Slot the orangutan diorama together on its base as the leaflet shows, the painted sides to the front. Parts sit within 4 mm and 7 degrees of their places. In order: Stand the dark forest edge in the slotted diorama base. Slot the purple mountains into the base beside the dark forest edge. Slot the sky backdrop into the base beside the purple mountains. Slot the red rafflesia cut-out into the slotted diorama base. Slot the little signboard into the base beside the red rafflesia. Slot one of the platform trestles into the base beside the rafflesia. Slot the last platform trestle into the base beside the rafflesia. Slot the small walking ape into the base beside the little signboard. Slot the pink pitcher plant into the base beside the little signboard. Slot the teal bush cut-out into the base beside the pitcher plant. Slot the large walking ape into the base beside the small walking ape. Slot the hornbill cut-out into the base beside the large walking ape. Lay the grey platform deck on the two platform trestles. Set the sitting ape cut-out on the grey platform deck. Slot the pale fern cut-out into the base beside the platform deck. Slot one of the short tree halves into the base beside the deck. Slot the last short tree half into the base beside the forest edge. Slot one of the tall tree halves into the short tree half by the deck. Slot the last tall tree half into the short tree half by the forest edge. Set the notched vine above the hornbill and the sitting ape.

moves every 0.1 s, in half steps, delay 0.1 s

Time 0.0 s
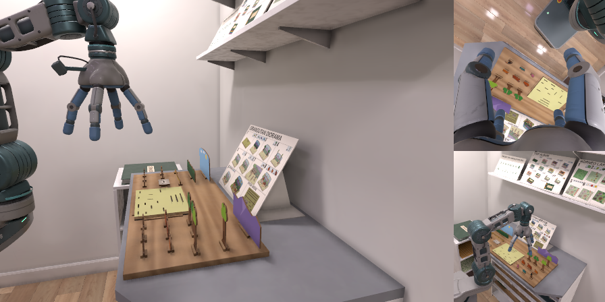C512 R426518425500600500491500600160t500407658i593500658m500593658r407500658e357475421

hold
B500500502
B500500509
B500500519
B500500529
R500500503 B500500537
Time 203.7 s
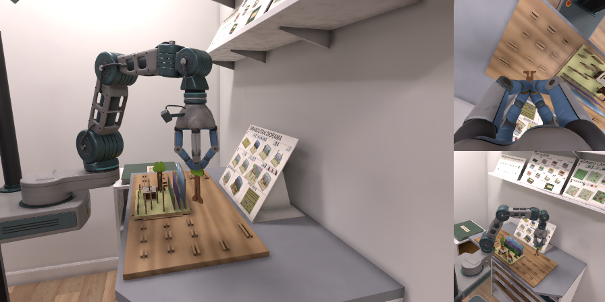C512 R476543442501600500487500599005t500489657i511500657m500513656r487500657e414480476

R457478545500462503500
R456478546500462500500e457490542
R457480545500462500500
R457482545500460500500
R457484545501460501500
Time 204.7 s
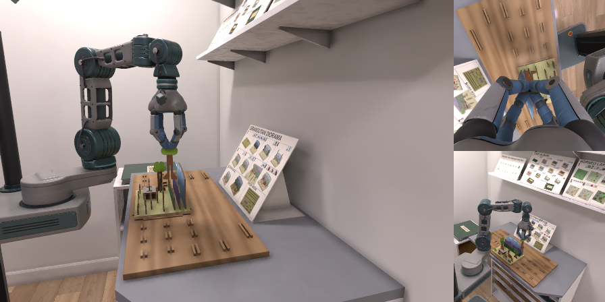C512 R453535465500600500426500567005t500489657i511500657m500513656r487500657e389475496

R463508536501466501500i479501487m501479487r522501487
R474518528501476501500i480501487m501479487r522501487e466504501
R485522516501486501500i480501487m501479487r522501486e473504488
R494516503500494500500i480501487m502479487r522501486e487504488
Ri480501487m502479487r522501486
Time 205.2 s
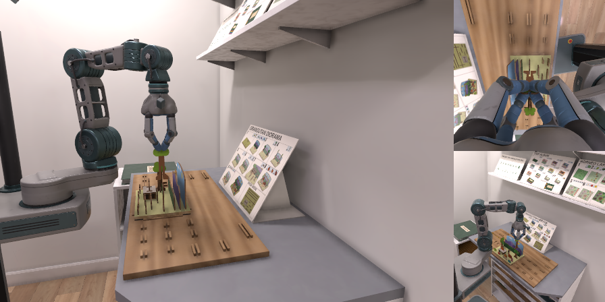C512 R446538472500600500412500548005t500489657i511500657m500513656r487500657e379475499

Ri480501487m502479487r522501486
Ri480501487m502479487r522501486
Ri480501487m502479487r522501486
Ri480501487m502479487r522501486
R500502500i480501487m502479487r522501487
R501506501i480501487m502479487r522501487
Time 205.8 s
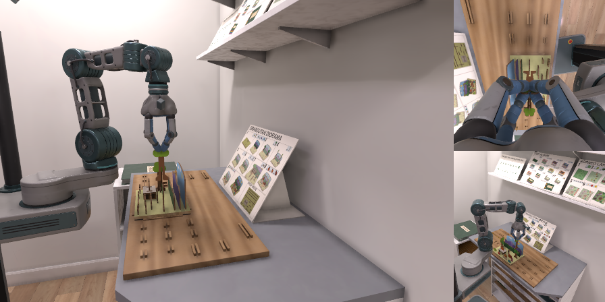C512 R446538472500600500412500548005t500489657i511500657m500513656r487500657e378475498

R501510501i480501487m502479487r522501486e495502490
R501512501t501515491i480501487m502479487r522501486
R501512499t501515491i480501487m502479487r522501486
R500512500t501515491i480501487m502479487r522501487
R500510500t501515491i480501487m502479486r522501486
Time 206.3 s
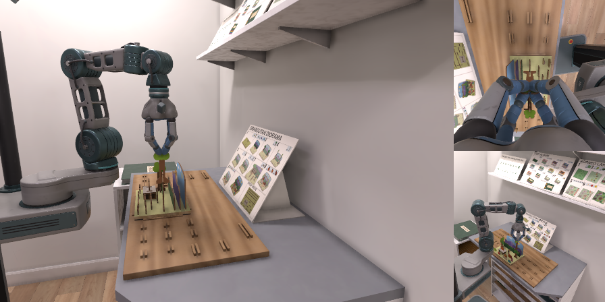C512 R446541472500600500412500548005t500489657i511500657m500513656r487500657e378475497

R501510499t501515491i480501487m502479486r522501486
R500512500499500499500t501515491i480501487m502479487r522501486
R500512500t501515491i480501487m502479487r522501486
R500512500t501515491i480501487m502479487r522501486
R500512500t501515491i480501487m502479487r522501486
